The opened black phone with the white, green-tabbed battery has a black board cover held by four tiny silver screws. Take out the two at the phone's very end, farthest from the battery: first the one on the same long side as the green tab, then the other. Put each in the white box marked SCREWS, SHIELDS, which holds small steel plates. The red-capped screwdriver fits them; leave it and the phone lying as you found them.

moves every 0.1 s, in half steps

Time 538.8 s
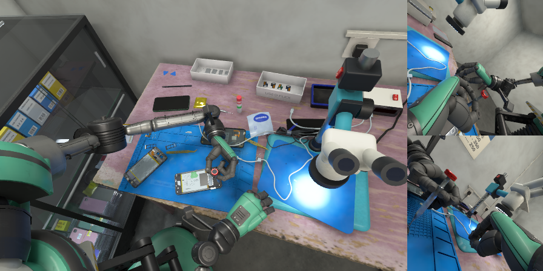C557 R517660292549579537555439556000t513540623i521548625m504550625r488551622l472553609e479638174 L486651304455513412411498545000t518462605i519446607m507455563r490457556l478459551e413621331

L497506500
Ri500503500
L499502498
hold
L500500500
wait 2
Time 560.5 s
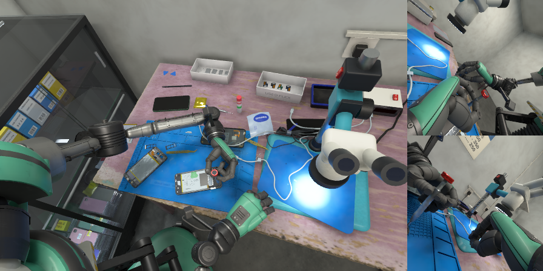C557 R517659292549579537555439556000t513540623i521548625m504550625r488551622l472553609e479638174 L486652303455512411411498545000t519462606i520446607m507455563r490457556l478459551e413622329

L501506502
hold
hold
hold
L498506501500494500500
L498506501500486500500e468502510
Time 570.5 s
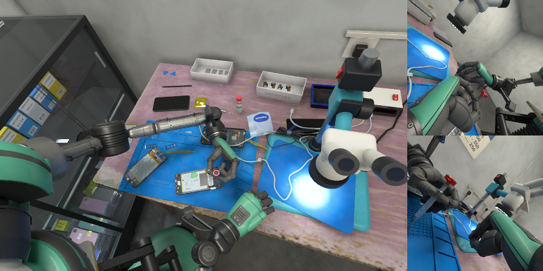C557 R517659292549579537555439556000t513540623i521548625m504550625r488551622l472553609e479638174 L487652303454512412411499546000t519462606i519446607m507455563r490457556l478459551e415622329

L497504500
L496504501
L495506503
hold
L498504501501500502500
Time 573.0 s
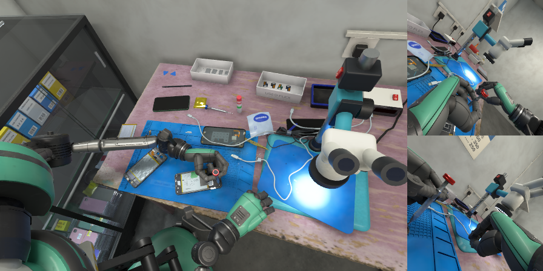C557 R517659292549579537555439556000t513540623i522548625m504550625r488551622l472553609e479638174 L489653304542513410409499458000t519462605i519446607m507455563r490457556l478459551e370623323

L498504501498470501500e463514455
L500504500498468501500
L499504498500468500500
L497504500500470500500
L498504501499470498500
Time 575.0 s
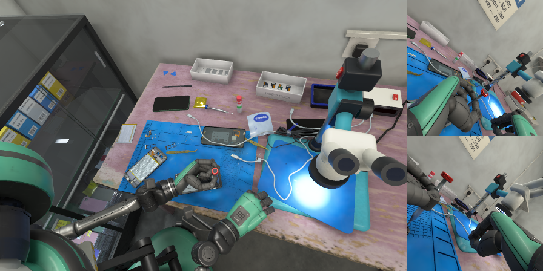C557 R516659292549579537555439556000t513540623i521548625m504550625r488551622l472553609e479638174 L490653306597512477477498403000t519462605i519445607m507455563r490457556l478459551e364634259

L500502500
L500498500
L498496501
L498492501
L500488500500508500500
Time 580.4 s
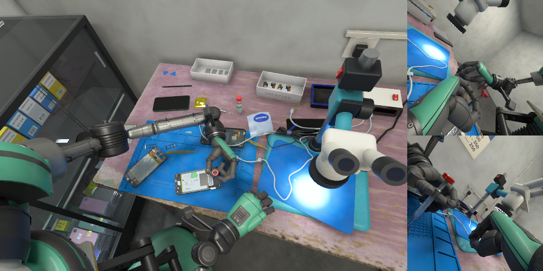C557 R517659292549579537555439556000t513540623i521548625m504550625r488551622l472553609e479638174 L486652304455512412411498545000t519462605i519446607m507455563r490457556l478459551e414622329

L498506501500492500500
L498506501500484500500
L498506501501478502500
L498504501501472502500
L498504501498470501500e437502505
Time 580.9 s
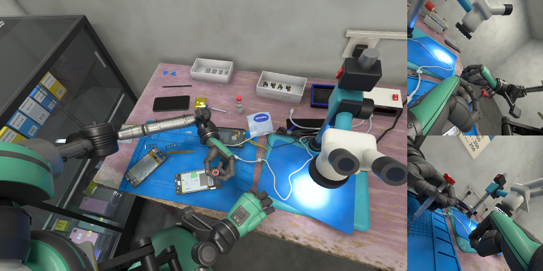C557 R517659292549579537555439556000t513540623i521549625m504550625r488551622l472553609e479638174 L487653303471513405404498529000t519462605i519446607m507455563r490457556l478459551e405624329

L497504502498470501500
L497504502498468501500t500485493
L497504500500468500500
L497504500500470500500
L498506501498470501500
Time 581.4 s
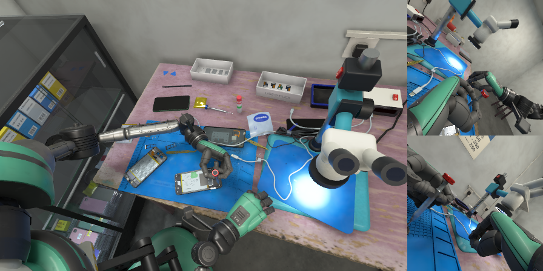C557 R517659292549579537555439556000t513540623i521549625m504550625r488551622l472553609e479638174 L488653303499513401400498501000t519462606i519446607m507455563r490457556l478459551e389624329

L498506501498470501500
Ri500502500 L498506501500470500500
L498504501500468500500
L498504501498468501500
L497506500497470500500e457498481
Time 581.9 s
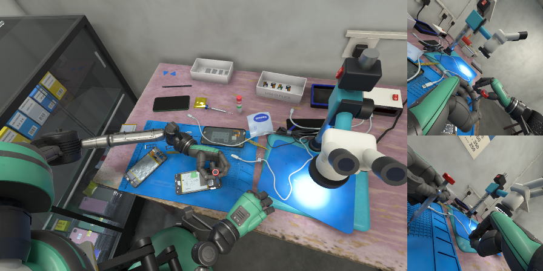C557 R517659292549579537555439556000t513540623i521548625m504550625r488551622l472553609e479638174 L488653304526513404404498473000t519462606i519446607m507455563r490457556l478459551e376624326

L499506498499470498500
Ri501502500 L499504498500470500500
L498504501500470500500
L498504501500468500500
L497504500499468498500
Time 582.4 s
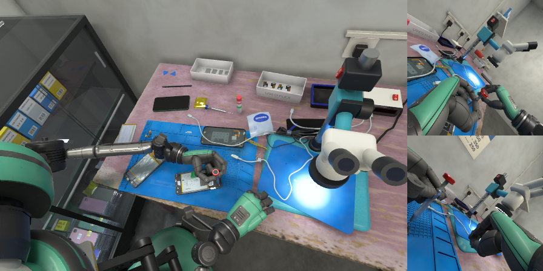C557 R517659292549579537555439556000t513540623i522548625m504550625r488551622l472553609e479638174 L489653304552513415415499448000t519462606i519446607m507455563r490457556l478459551e366624319

L499504498497470500500
L500506500498470501500t501485491i503515490
L498504501500470500500
L498504501500468500500
L498504501500468500500
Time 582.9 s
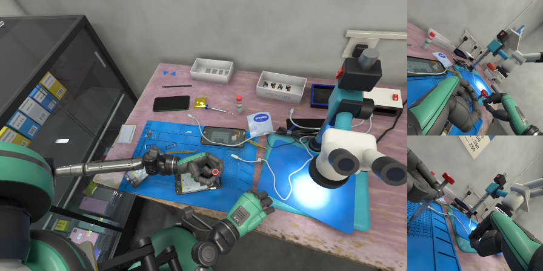C557 R517659292549579537555439556000t513540623i522548625m504550625r488551622l472553609e479638174 L490653305571513431431498428000t519462606i519446607m507455563r490457556l478459551e359627307

L498504501499470498500
L500504500499470498500
L500504500500468500500
L498504501500468500500
L498504501500470500500
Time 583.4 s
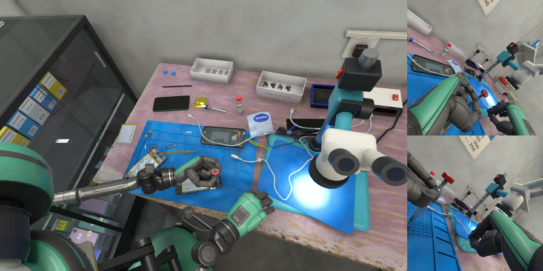C557 R517659292549579537555439556000t513540623i522548625m504550625r488551622l472553609e479638174 L490653306589513456456499410000t519462606i519446607m507455563r490457556l478459551e357632287

L498504501500470500500
L498506501500470500500
L500506500498474501500
L500506500498480501500
L498506501500488500500
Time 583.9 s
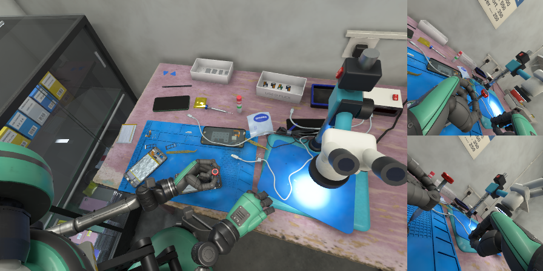C557 R517659292549579537555439556000t513540623i522548625m504550625r488551622l472553609e479638174 L490653306596513476476498403000t519462606i519446607m507455563r490457556l478459551e362634262

Ri500502500
hold
hold
L501502502
L501498502
L498494501
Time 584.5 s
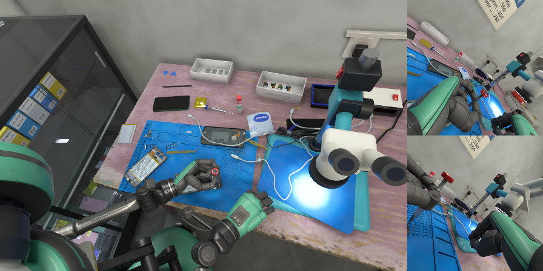C557 R517659292549579537555439556000t513540623i521548625m504550625r488551622l472553609e479638174 L490653306597513477477499403000t519462606i519446607m507455563r490457556l478459551e363634260

L498492501
L500488500499508498500
L500488500500518500500
L501490502500528500500
L501492502500534500500
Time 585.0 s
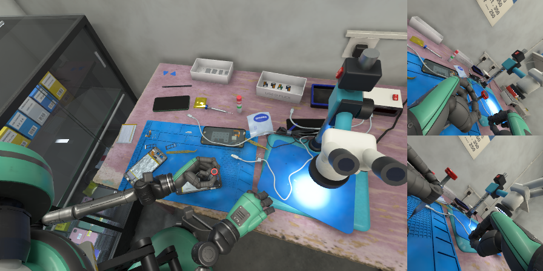C557 R517659292549579537555439556000t513540623i521548625m504550625r488551622l472553609e479638174 L490651306593513466466498406000t517462606i519446607m507455563r490457556l478459551e358633277

L501494502500536500500
L500498500500538500500
L502498499500538500500
L500498500500536500500
L501500502501536502500
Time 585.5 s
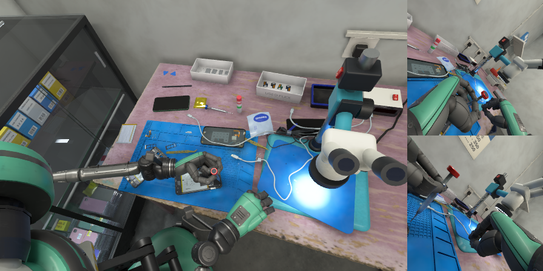C557 R517659292549579537555439556000t513540623i521548625m504550625r488551622l472553609e479638174 L490650305576512436436498423000t517462606i519446607m507455563r490457556l478459551e357627304

L501500502501536502500
Ri500503500 L500500500500536500500
L500500500500538500500e532482556
L500500500501538502500
L501500502501536502500
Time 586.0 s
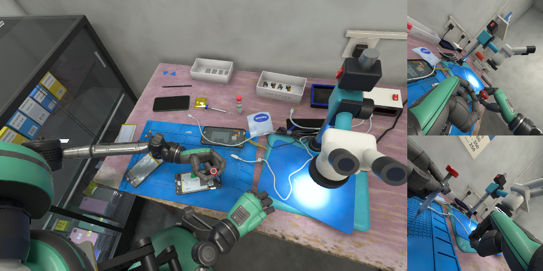C557 R517659292549579537555439556000t513540623i521548625m504550625r488551622l472553609e479638174 L489650304549512414413498450000t517462606i519446607m507455563r490457556l478459551e365622320

L501500502501536502500
L503500500501536502500
L502500499500536500500
L500498500500536500500
L500498500501538502500
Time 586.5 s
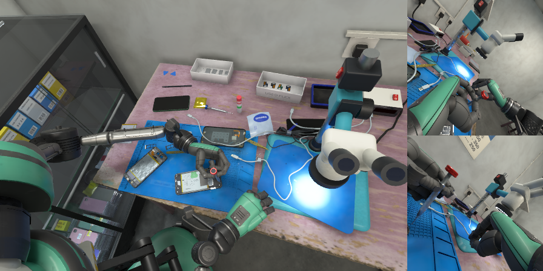C557 R517659292549579537555439556000t513540623i521548625m504550625r488551622l472553609e479638174 L488650304517512402402498482000t517462606i519446607m507455563r490457556l478459551e378622328

L502500499501538502500
L502500499501536502500
L502498499500536500500
L502498499500536500500
L502500499500536500500
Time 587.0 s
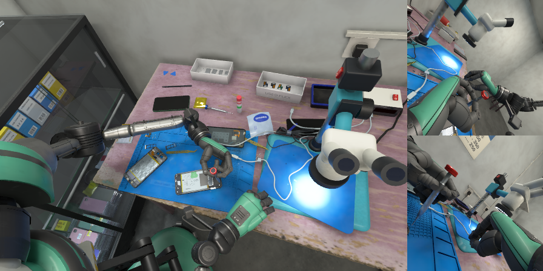C557 R517659292549579537555439556000t513540623i521548625m504550625r488551622l472553609e479638174 L487649304483512402401498517000t517462606i519446607m507455563r490457556l478459551e395623330

L502500499503538500500
L502498499503536500500
L502500499500528500500
L500504500500520500500
L499506498
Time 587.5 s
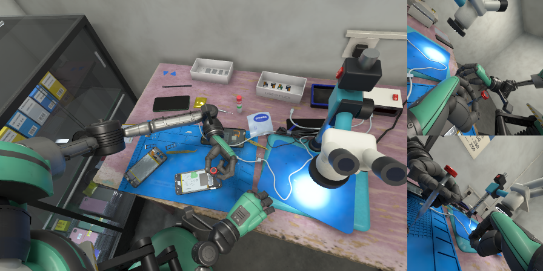C557 R517660292549579537556439556000t513540623i521548625m504550625r488551622l472553609e479638174 L486650304456512411410498544000t517462606i519446607m507455563r490457556l478459551e412622330

L499508498
hold
L500502500
hold
hold
L500500500
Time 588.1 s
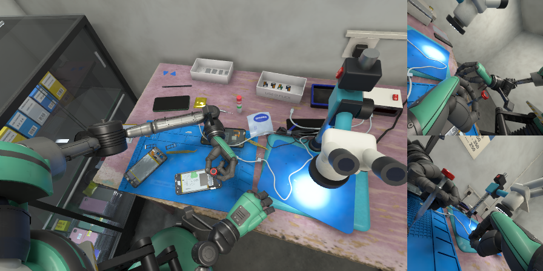C557 R517660292549579537555439556000t513540623i521548625m504550625r488551622l472553609e479638174 L486651304455512412411498545000t517462606i519446607m507455563r490457556l478459551e413622329

Lt504485491
hold
hold
L498500501
hold
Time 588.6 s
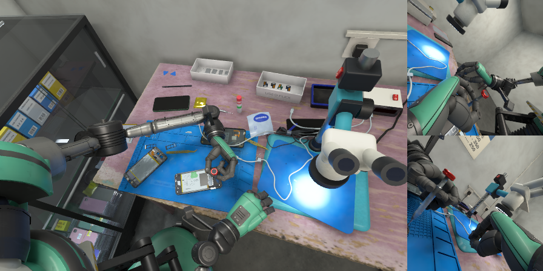C557 R517660292549579537555439556000t513540623i521548625m504550625r488551622l472553609e479638174 L486651304455513412411498545000t519462606i519446607m507455563r490457556l478459551e413622329

L496502501
L494502502
hold
L498500501
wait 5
L502500499
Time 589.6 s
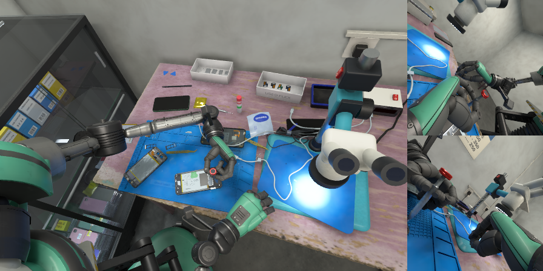C557 R517659292549579537555439556000t513540623i521548625m504550625r488551622l472553609e479638174 L485652304455512411411498545000t519462606i519446607m507455563r490457556l478459551e412622329

L503500498
L505500497
L505500497
L503500498
hold
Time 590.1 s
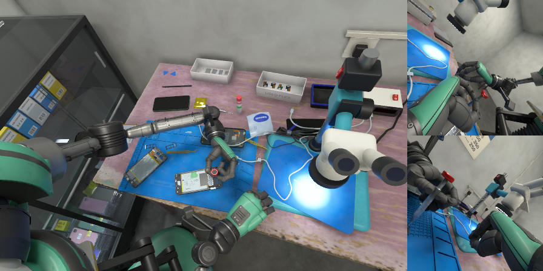C557 R517660292549579537555439556000t513540623i521548625m504550625r488551622l472553609e479638174 L486652304455513411411498545000t519462606i519446607m507455563r490457556l478459551e413622329

L502498499
hold
hold
Ri501502500
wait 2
L498500501
hold
L498502501
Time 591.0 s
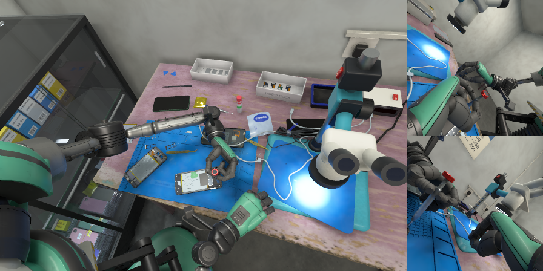C557 R517660292549579537555439556000t513540623i522548625m504550625r488551622l472553609e479638174 L486652304455513411411498545000t519462606i519446607m507455563r490457556l478459551e413622329

hold
hold
L500502500
hold
L499502498
L499504498
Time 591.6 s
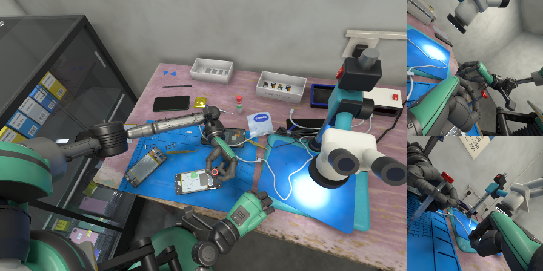C557 R517659292549579537555439556000t513540623i522548625m504550625r488551622l472553609e479638174 L486652304455513412411498545000t519462606i519446607m507455563r490457556l478459551e413622329

L500504500
hold
L500504500
Ri500502500
hold
hold
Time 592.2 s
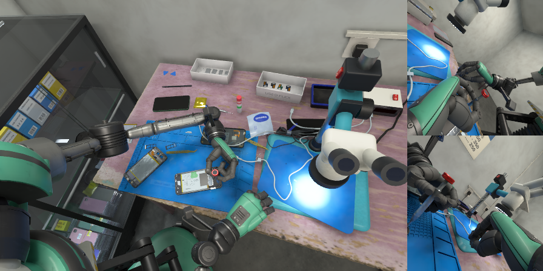C557 R517659292549579537555439556000t513540623i521548625m504550625r488551622l472553609e479638174 L486653304455513412411499545000t520462606i519446607m507455563r490457556l478459551e414622328

L500504500500494503500e486500508
L498504501498486501500t501484491i503514491e470502509
L498504501500478500500
L498504501500472500500
L498504501500470500500
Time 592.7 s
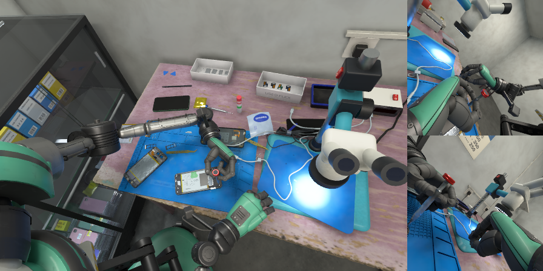C557 R517659292549579537555439556000t513540623i521548625m504550625r488551622l472553609e479638174 L487653303469513406405499531000t519462606i519446607m507455563r490457556l478459551e405623330

L498504501500468500500
L498504501498468501500
L496504501498470501500
L497504500498470501500
L498504501498470501500
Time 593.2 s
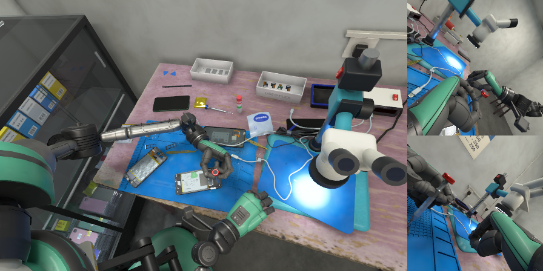C557 R517659292549579537555439556000t513540623i521548625m504550625r488551622l472553609e479638174 L488653303496512401400499504000t519462606i519446607m507455563r490457556l478459551e389624329

L498504501500468500500
L498504501500468500500
L497504500500470500500e453494489
L497504500498470501500
L499504498498470501500
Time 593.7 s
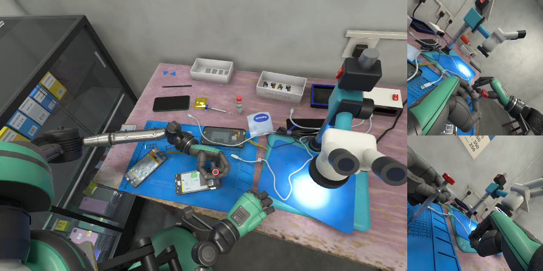C557 R517659292549579537555439556000t513540623i521548625m504550625r488551622l472553609e479638174 L488653304524513404403498476000t519462606i519446607m507455563r490457556l478459551e376623326

L500504500500470500500
L498504501499468498500
L497504500499468498500t500485491
L497504500500470500500
Ri500503500 L500504500498470501500
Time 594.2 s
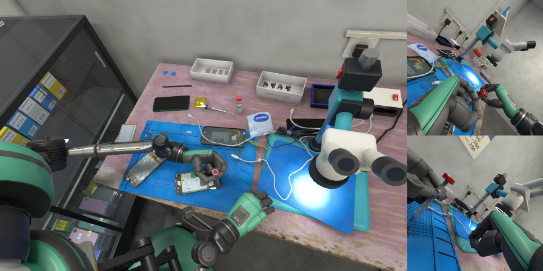C557 R517659292549579537555439556000t513540623i521548625m504550625r488551622l472553609e479638174 L489653304549513414413499450000t519462606i519446607m507455563r490457556l478459551e366624319

L500504500497470500500
L497504500500470500500
L497504500500468500500
L500504500499468498500
L500504500499470498500
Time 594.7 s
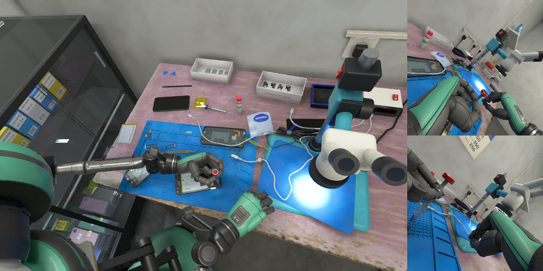C557 R517659292549579537555439556000t513540623i521548625m504550625r488551622l472553609e479638174 L490653305571512431431499428000t519462605i519446607m507455563r490457556l478459551e359628306

L498504501500470500500
L498504501498468501500
L498504501500468500500
L500504500500470500500
L500504500500470500500
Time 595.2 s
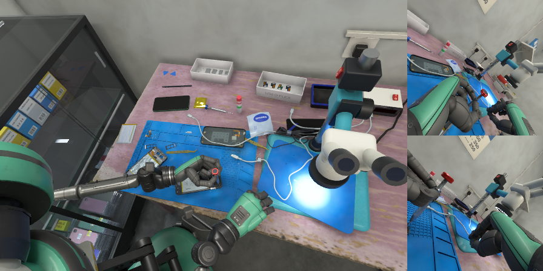C557 R517659292549579537555439556000t513540623i521548625m504550625r488551622l472553609e479638174 L490653305587513453453499412000t519462605i519446607m507455563r490457556l478459551e357632287

L498506501499468498500
L498506501500470500500
L499506498498474501500
L498506501498480501500
L500506503500488500500i503515490
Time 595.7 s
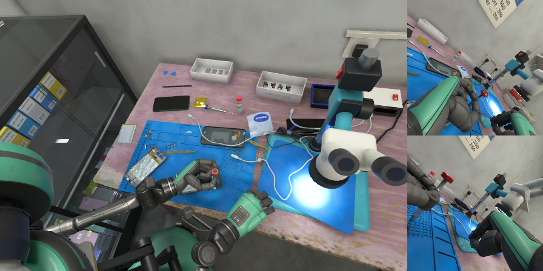C557 R517659292549579537555439556000t513540623i521548625m504550625r488551622l472553609e479638174 L490653306596513475475498403000t519462605i519445607m507455563r490457556l478459551e363634262

hold
hold
hold
L500502500
L500498500
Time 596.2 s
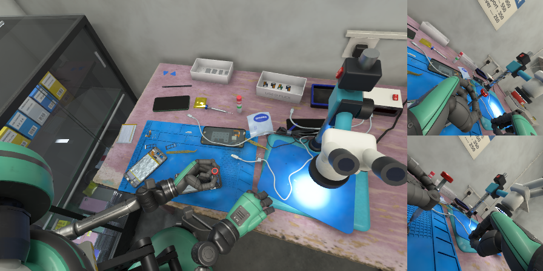C557 R517659292549579537555439556000t513540623i521548625m504550625r488551622l472553609e479638174 L490653306597512477477499403000t519462605i519445607m507455563r490457556l478459551e364634259

L500494500
L500490503
L498488501500508500500
L500488500500518500500
L501490502500528500500
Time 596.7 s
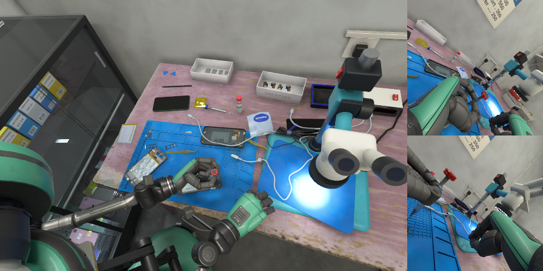C557 R517659292549579537555439556000t513540623i521548625m504550625r488551622l472553609e479638174 L490651306595513471471499404000t517462605i519445607m507455563r490457556l478459551e359634270

L501492502500534500500
L501496502500536500500
L502498499500538500500
L502498499500538500500e502472601
L500498500500536500500
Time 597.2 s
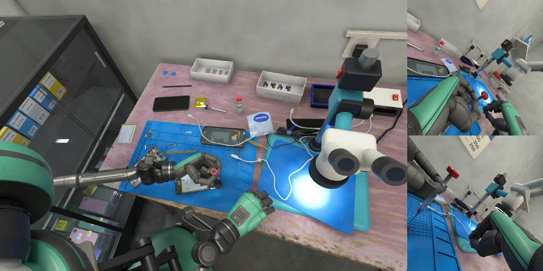C557 R517659292549579537555439556000t513540623i521548625m504550625r488551622l472553609e479638174 L490650305580512441441498419000t517462605i519445607m507455563r490457556l478459551e356628301

L500500503501536502500
L500500500501538502500
L500500500500538500500e528484554
L501500502500536500500
L502500499501536502500
